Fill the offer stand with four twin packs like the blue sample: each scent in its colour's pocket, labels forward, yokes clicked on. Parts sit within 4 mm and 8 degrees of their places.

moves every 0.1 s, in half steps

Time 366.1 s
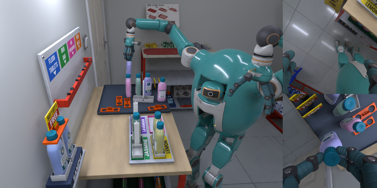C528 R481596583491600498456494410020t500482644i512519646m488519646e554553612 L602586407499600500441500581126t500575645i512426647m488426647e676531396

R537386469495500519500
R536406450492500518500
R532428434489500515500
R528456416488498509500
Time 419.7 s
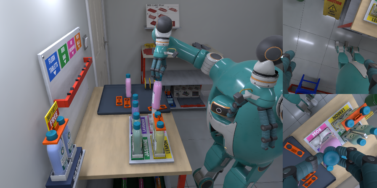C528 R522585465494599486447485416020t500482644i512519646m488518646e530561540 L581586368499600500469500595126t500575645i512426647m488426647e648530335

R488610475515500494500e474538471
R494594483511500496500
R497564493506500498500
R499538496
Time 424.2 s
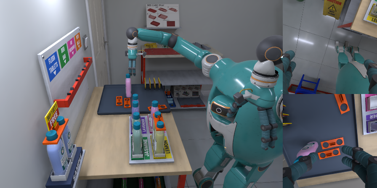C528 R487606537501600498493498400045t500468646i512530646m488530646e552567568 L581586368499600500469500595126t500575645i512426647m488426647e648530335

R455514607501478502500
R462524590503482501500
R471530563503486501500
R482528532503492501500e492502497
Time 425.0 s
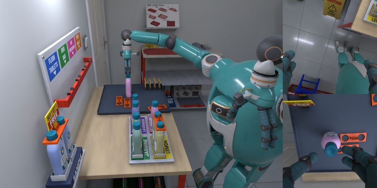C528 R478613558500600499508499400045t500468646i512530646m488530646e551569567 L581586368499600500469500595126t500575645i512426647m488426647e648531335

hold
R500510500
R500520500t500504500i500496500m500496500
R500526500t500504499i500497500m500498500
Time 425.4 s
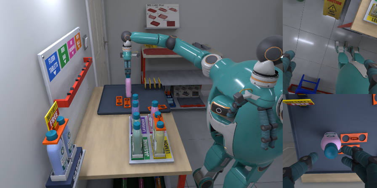C528 R478616558500600499508499400044t500469646i512530646m488530646e551569568 L580586368499600500469500595126t500575645i512426647m488426647e648531335

R500528500t500512497i500491499m500492499
R500526500t500507500i500494500m500494500
R500520500t500510501i500489501m500489501
R500512500t500503500i500497500m500497500
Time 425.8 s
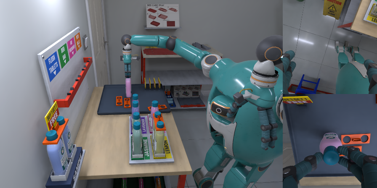C528 R478621558500600499508499400024t500480645i512521647m488521647e551571568 L580586368499600500469500595126t500575645i512426647m488426647e648531335

Rt500514494i500488496m500489496
Rt500522489i500482492m500484493
Rt500522490i500481493m500484494
Rt500523490i500480493m500483494
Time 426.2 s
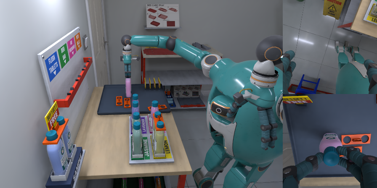C528 R478622558500600499508499400021t500482644i512520646m488519645e551571568 L580586368499600500469500595126t500575645i512426647m488426647e648531335

Rt500523489i500480492m500482494
Rt500524489i500479492
Rm500481493
R500500500t500524488i500478491
Rt500525488
R500498500i500477491m500480492
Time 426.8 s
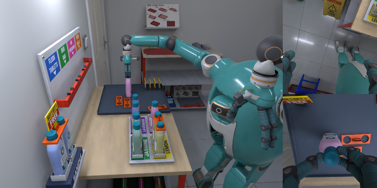C528 R478622558500600499508499400020t500482644i512520646m488519646e551571568 L580586368499600500469500595126t500575645i512426647m488426647e648530335

R500488500
R499472498
R502450495
R508438486
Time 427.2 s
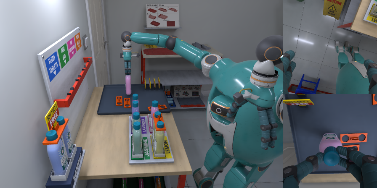C528 R478614558500600499508499400020t500482644i512520646m488519646e551570568 L580586368499600500469500595126t500575645i512426647m488426647e648531335

R519438465
R529448442
R541464418497500499500
R551478399
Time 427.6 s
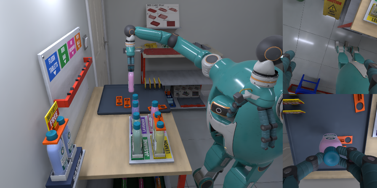C528 R486604543500600499508499400020t500482644i512520646m488519646e553566568 L580586368499600500469500595126t500575645i512426647m488426647e648530335

R556488390
R556494389497500499500
R556498389
R558500388e480496488
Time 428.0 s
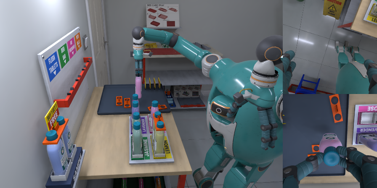C528 R498603520500600499508499400020t500482644i512520646m488519646e553566568 L580586368499600500469500595126t500575645i512426647m488426647e648530335

R558500388497500499500e474498482
R556498389e465502475
R556504389497500499500
R553502392496500500500
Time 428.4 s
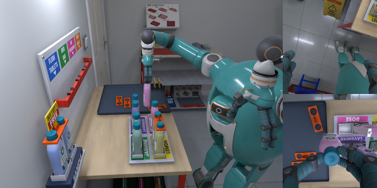C528 R511604496500600498508498400020t500482644i512520646m488519646e546566562 L580586368499600500469500595126t500575645i512426647m488426647e648531335

R547514409
R535524431
R520528458
R510526481
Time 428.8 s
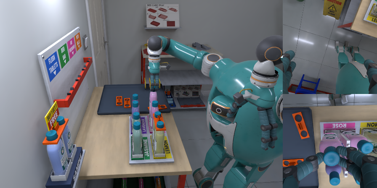C528 R518609483500600497508497400020t500482644i512520646m488519646e537569555 L580586368499600500469500595126t500575645i512426647m488426647e648531335

R504514494
hold
hold
R499504492
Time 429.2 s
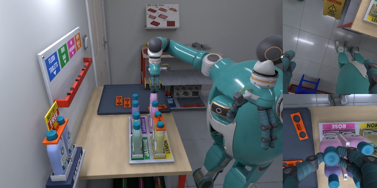C528 R518610483500600497508497400020t500482644i512520646m488519646e537570554 L580586368499600500469500595126t500575645i512426647m488426647e648531335

R498510484502500499500
R498516488
R499518496
R500522500
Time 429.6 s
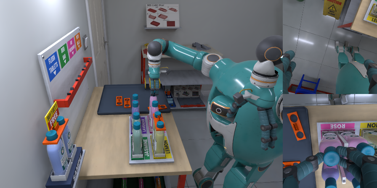C528 R518614480501600498508498400020t500482644i512520646m488519646e535571553 L580586368499600500469500595126t500575645i512426647m488426647e648531335

R502524499
R502522499
R500518500
hold
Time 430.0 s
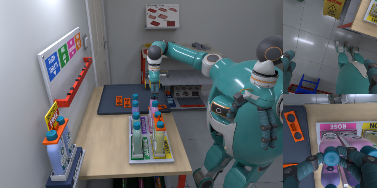C528 R518619480501600498508498400020t500482644i512520646m488519646e535573553 L580586368499600500469500595126t500575645i512426647m488426647e648531335

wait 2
R500502500t500519492i500482493m500485495
Rt500507498i500494498m500495499
Rt500499500i500501500m500501500
Rt500498500i500502500m500502500
Rt500498500i500502500m500502500
